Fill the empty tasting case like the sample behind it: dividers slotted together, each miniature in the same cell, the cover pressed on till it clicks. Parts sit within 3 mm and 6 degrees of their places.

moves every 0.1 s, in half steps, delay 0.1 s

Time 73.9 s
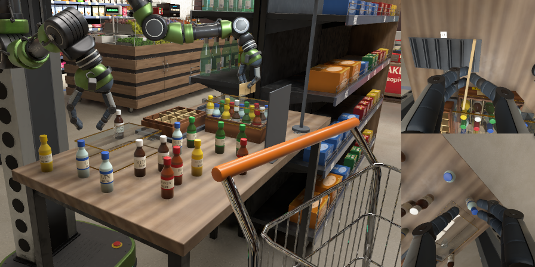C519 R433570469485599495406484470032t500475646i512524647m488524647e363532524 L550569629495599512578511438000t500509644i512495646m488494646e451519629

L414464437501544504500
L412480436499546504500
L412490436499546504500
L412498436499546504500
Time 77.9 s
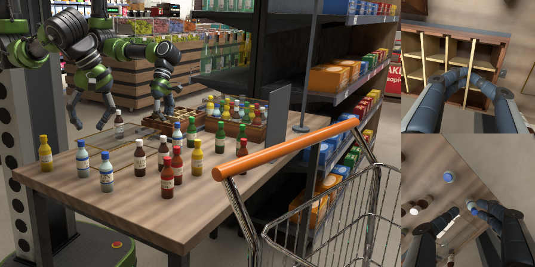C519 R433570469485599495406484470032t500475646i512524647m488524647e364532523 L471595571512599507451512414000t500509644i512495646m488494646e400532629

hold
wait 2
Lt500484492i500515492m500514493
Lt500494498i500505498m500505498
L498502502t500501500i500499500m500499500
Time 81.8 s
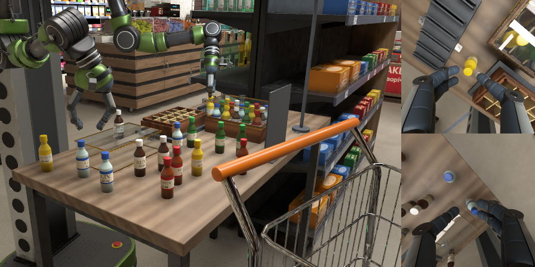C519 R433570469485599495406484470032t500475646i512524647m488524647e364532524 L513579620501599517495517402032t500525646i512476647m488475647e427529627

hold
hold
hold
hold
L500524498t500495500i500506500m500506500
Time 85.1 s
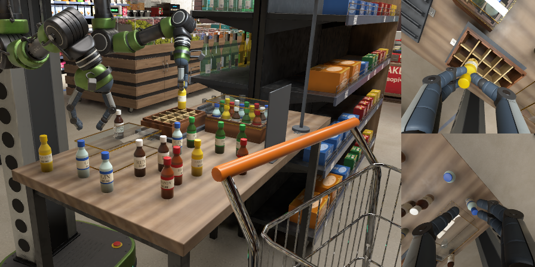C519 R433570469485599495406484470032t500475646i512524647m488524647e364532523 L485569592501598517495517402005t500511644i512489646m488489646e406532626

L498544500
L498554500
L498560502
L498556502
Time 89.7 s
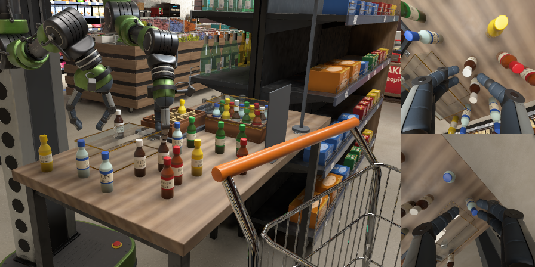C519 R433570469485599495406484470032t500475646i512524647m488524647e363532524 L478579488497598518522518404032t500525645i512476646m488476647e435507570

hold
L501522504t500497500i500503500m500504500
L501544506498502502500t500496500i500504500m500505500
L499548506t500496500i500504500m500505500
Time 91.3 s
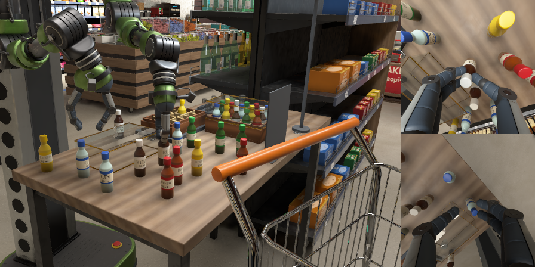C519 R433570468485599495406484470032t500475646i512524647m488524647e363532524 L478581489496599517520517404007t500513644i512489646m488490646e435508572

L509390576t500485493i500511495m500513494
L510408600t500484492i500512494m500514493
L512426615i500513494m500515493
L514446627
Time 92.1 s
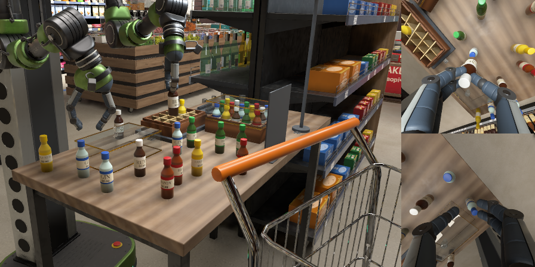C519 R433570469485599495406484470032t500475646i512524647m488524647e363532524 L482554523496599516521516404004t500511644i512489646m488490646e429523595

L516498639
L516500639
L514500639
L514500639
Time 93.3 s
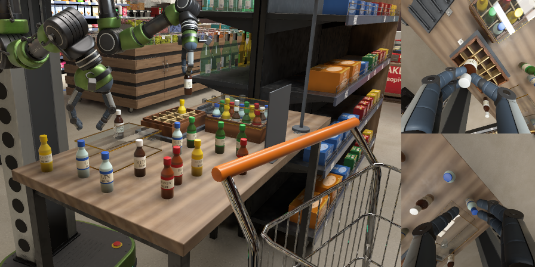C519 R433570469485599495406484470032t500475646i512524647m488524647e364532524 L491557597496599516521517404004t500511643i512489646m488490646e411532625

L501566520
L499540504
L498518500
hold
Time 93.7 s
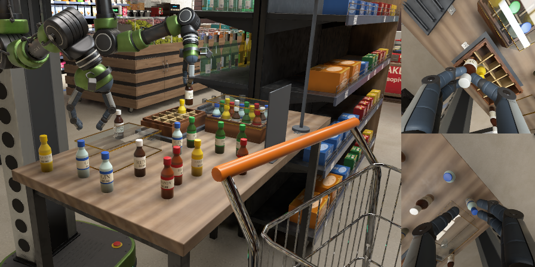C519 R433570469485599495406484470032t500475646i512524647m488524647e364532523 L491568601496599517521517404004t500511643i512489646m488490646e408532626

hold
hold
L496508501500498502500
L494520499499498504500
L494534499
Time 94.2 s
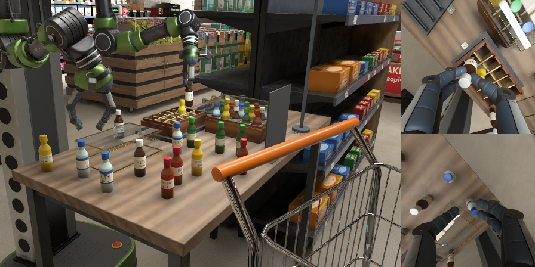C519 R433570469485599495406484470032t500475646i512524647m488524647e364532523 L491569601495598517521517404004t500511643i512489646m488490646e408532626

L496544501
L498554500
L498560502
L498556500500500500500
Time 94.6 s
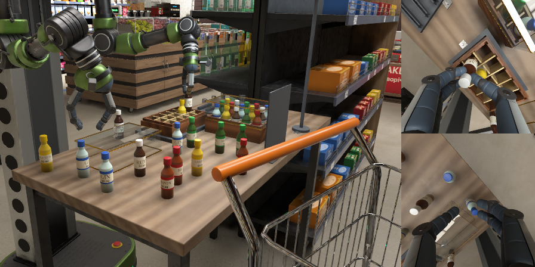C519 R433570469485599495406484470032t500475646i512524647m488524647e364532523 L491576601493598516521517404004t500511643i512489646m488490646e407532626

L498546500
L498530500
L498516500
L498506502i500514494m500516493
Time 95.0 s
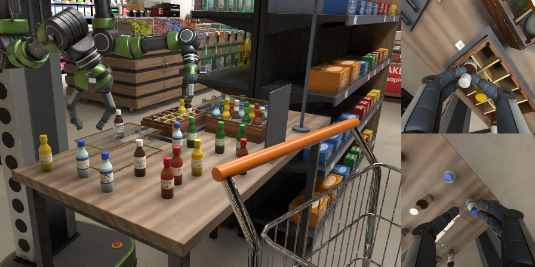C519 R433570469485599495406484470032t500475646i512524647m488524647e364532524 L491585601493598516521517404004t500511643i512489646m488490646e406532626

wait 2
L498500500
hold
Lt500489496i500510496m500512495
L498502500t500496499i500504499m500504499
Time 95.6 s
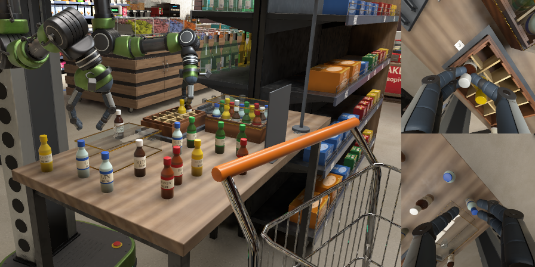C519 R433570469485599495406484470032t500475646i512524647m488524647e364532523 L491586601493598516521517404004t500511644i512489646m488491646e406532626

L498504502t500501500i500499500m500499500
Lt500502500i500498500m500498500
L498504502t500503500i500497500m500497500
L498500502t500504500i500496500m500496500
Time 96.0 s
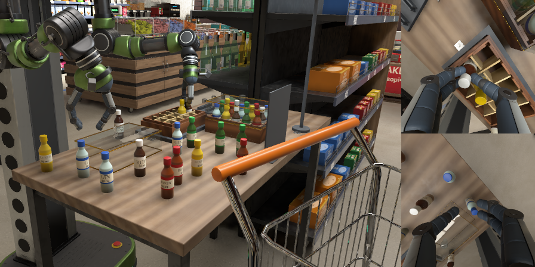C519 R433570469485599495406484470032t500475646i512524647m488524647e364532523 L491586601493598516521517404008t500513644i512487646m488489646e406532626

L498494500t500513501i500489500m500487500
L498476500t500515501m500489500
L498460500t500508501i500494500
L499452496
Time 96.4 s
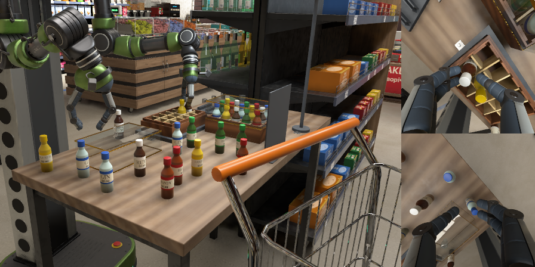C519 R433570469485599495406484470032t500475646i512524647m488524647e364532523 L491584601493598516521517404031t500526645i512477646m488478647e406532626

L504452487500498500500t500499501
L516454459500496500500
L528458429500492500500
L539466404500490500500
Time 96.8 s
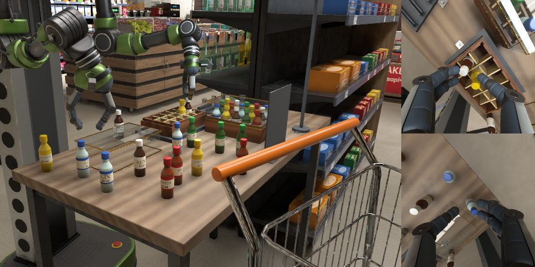C519 R433570469485599495406484470032t500475646i512524647m488524647e364532523 L492576597493598516522517404032t500526646i512477646m488476647e408532625

L543476391500488498500
L544484385500488498500
L544490385500488498500
L544494385500488498500
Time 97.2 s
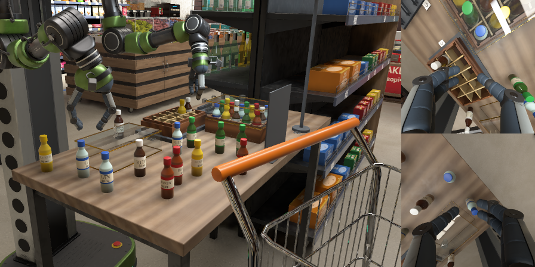C519 R433570469485599495406484470032t500475646i512524647m488524647e364532523 L500572577492598516529518406032t500525646i512477646m488476647e420530620

L544496385500490498500
L544500385500490498500
L546504384498488498500
L546508386497488496500
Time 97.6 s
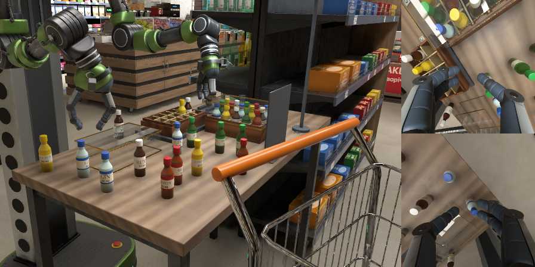C519 R433570469485599495406484470032t500475646i512524647m488524647e363532524 L510572554492598516537518409032t500525646i512477646m488476647e435524607

L544510387499488496500
L543516389499490496500
L540520397500490498500
L529526423498492498500
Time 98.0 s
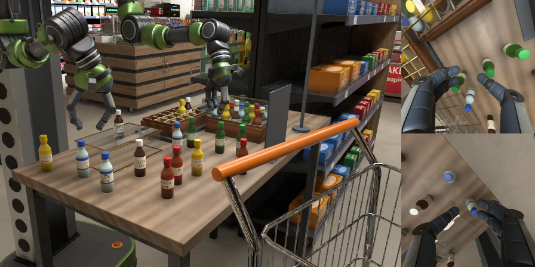C519 R433570469485599495406484470032t500475646i512524647m488524647e363532524 L517575536492598516542518411032t500525646i512477646m488476647e444518597

L519526451
L509520479
hold
L498500502
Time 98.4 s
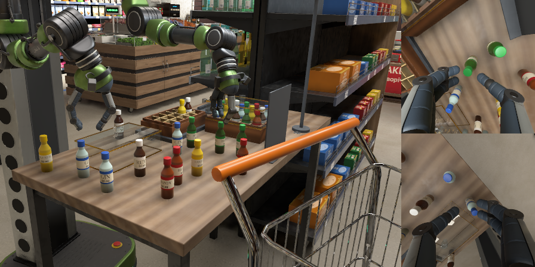C519 R433570468485599495406484470032t500475646i512524647m488524647e363532524 L521579527492598516545518412032t500525646i512477646m488476647e451510588

hold
hold
hold
hold
L498524502500498500500t500494500i500504501m500505500
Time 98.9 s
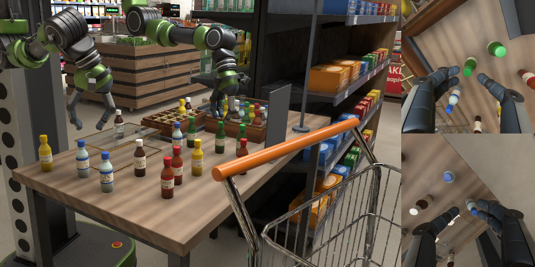C519 R433570469485599495406484470032t500475646i512524647m488524647e363532524 L521579527492599515545517412032t500525646i512477646m488476647e451510588

L499546504
L499552504t500494500i500505500m500505500
L499538504t500494500i500506500m500505500
L498520502t500494500i500506500m500505500
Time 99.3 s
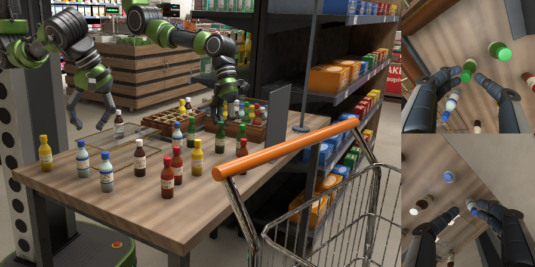C519 R433570469485599495406484470032t500475646i512524647m488524647e363532524 L521586527491598515546518413021t500519646i512481647m488481647e452509587

Lt500494500i500505500m500505500
Lt500495500i500506500m500505500
Li500505500m500505500
Lt500496498i500503499m500503499
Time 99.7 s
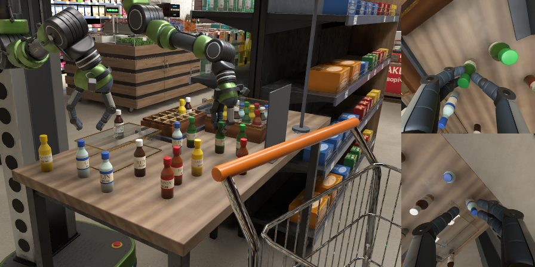C519 R433570469485599495406484470032t500475646i512524647m488524647e363532524 L521588527492598515546517413010t500513646i512486647m488486647e452509587

L498494502t500488494i500508496m500508496
L498478502t500483491i500511494m500511494
L496456503t500487494m500510496
L491420507t500486494i500512495m500512495
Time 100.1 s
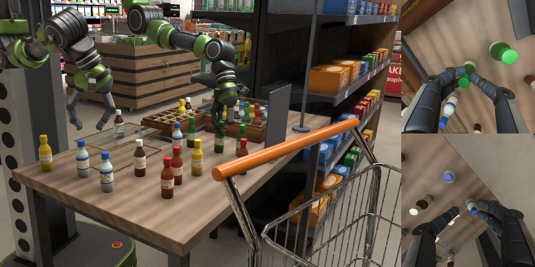C519 R433570469485599495406484470032t500475646i512524647m488524647e363532524 L521587527492598515546517413006t500510644i512488646m488487646e452509587

L480394515t500485493i500514494m500514494
L464380527t500484492m500515494
L445386540
L425402555t500484493
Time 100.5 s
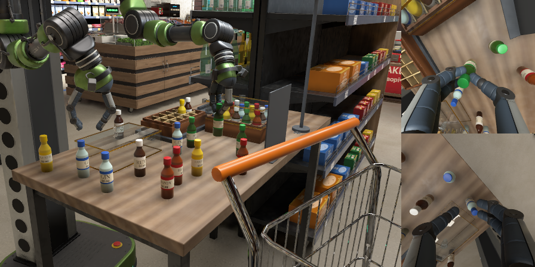C519 R433570469485599495406484470032t500475646i512524647m488524647e363532524 L517568530492599515546517413005t500510644i512488646m488487646e445516593

L411420567
L400440575
L394458580502500502500
L389474583t500486493m500514494
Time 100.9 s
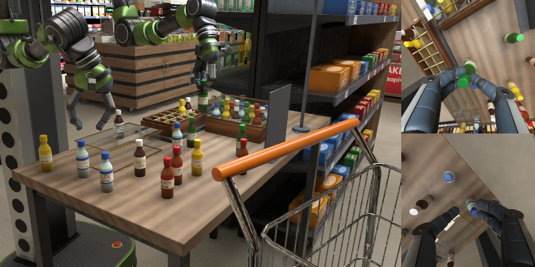C519 R433570469485599495406484470032t500475646i512524647m488524647e363532524 L504556539493599514546516413005t500510644i512488646m488487646e436522600

L387486583
L389502583t500487494i500513495
L392518580m500513494
L403548572
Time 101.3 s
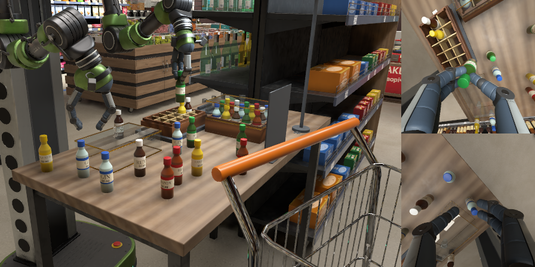C519 R433570469485599495406484470032t500475646i512524647m488524647e364532524 L484552554493599515546517413005t500510644i512488646m488487646e420530612

L420570560
L447576540
L473564520
L491540507
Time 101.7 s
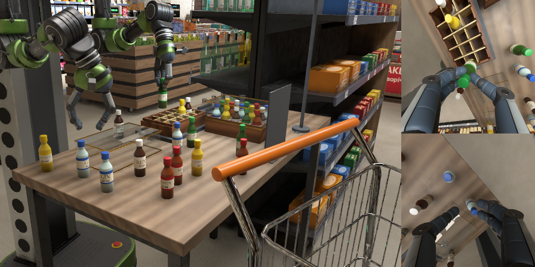C519 R433570469485599495406484470032t500475646i512524647m488524647e364532523 L469563564492598515546517413005t500510644i512489646m488487646e405532626

Lt500488495i500512495m500513495
hold
hold
Lm500512495
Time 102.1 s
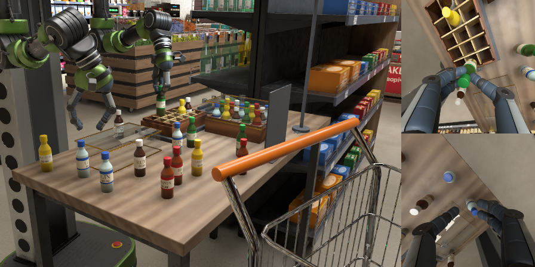C519 R433570469485599495406484470032t500475646i512524647m488524647e364532523 L469568565492598516546518413005t500510645i512489646m488487646e403532628

L498500502t500489495i500511495
L498510502502500498500m500511495
L498522502501502496500
L498536502501502496500
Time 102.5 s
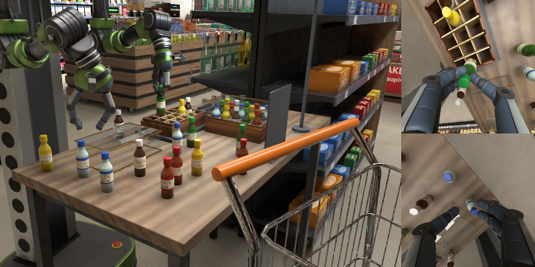C519 R433570469485599495406484470032t500475646i512524647m488524647e364532523 L469569565492598516546518413005t500510645i512489646m488488646e403532628

L498544502
L498554500
L498558500
L498556500
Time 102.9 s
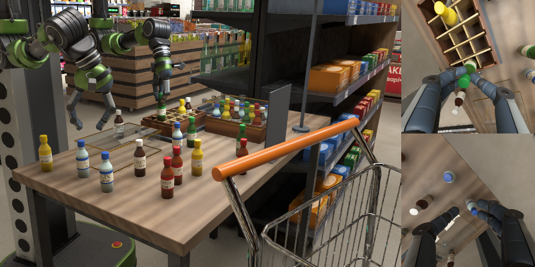C519 R433570469485599495406484470032t500475646i512524647m488524647e364532523 L469576565494598517545518413005t500510645i512489646m488488646e401532629

L498546500
L498532500
L498518502
hold
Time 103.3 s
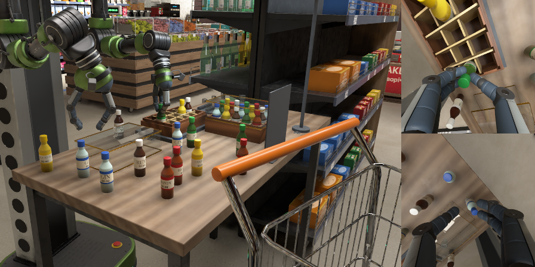C519 R433570469485599495406484470032t500475646i512524647m488524647e364532523 L469585565494598517545518413005t500510645i512489646m488488646e400532630

hold
hold
R483500506502502502500 L498502500t500494498i500506498m500506498
R464500515507502503500 L498504500t500501500i500501500m500501500
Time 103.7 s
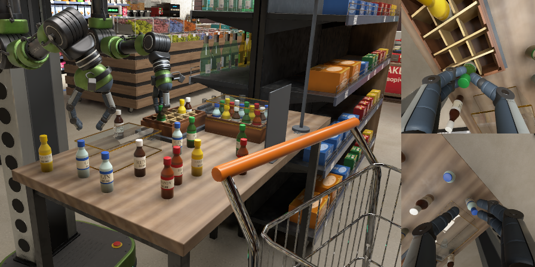C519 R433570469485599495406484470032t500475646i512524647m488524647e364532523 L469586565494598517545517413005t500510645i512489646m488487646e400532630

R433504528515504504500 Lt500502500i500498500m500499500
R408506537519506505500 L498504502t500503500i500497500m500497500
R391512544523508509500 L498502502t500504500i500496500m500496500
R386516549523510509500 L498494502t500509501i500492500m500492500
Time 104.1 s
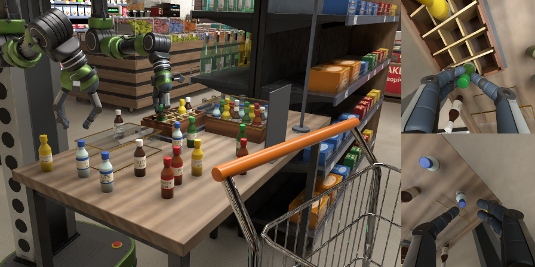C519 R421571474482598504406484471032t500475646i512524647m488524647e359532528 L469587565494598517545517413010t500513645i512486647m488485646e400532630

R386524549523510509500 L498476502t500514501i500490500m500489500
R393530545523508509500 L500458502t500510500m500494500
R420534534517506508500 L503450508t500505500i500496500m500497500
R450534521511502505500 L508446517500498500500
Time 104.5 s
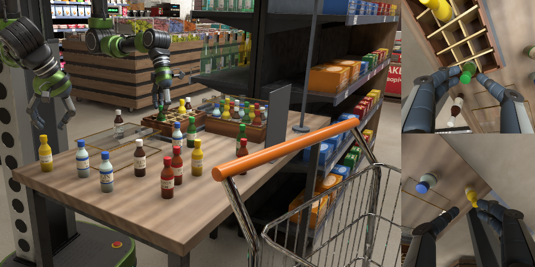C519 R400576483478595521405484474032t500475646i512524647m488524647e353530541 L469581566494598516545517413032t500525645i512476647m488476647e401532630

R477524509 L522444543500496500500
R490512503502500502500 L539440573500492500500
L552444598500490500500
L558448607500490500500
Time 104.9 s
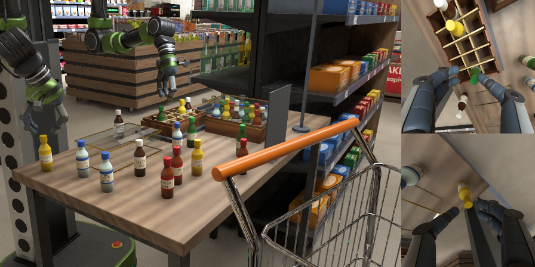C519 R397579484477595523405483474032t500475646i512524647m488524647e353529543 L474572574494599516548517414032t500526645i512476647m488476647e400532629

L560452613500490500500
L562456612500490500500
L563458614500490500500
L563460614500490500500
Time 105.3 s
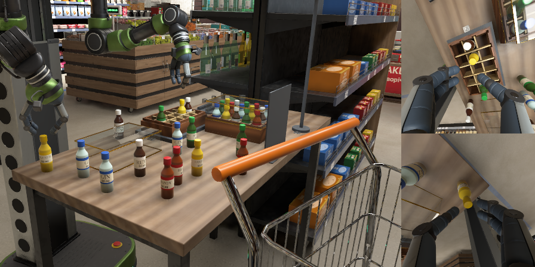C519 R397579484477594523405483474032t500475646i512524647m488524647e353530543 L485564594492599514553516417032t500526645i512476647m488476647e401532628

L563462614502490500500
L563464614502490500500
L563466614502490500500
L563466616500490500500
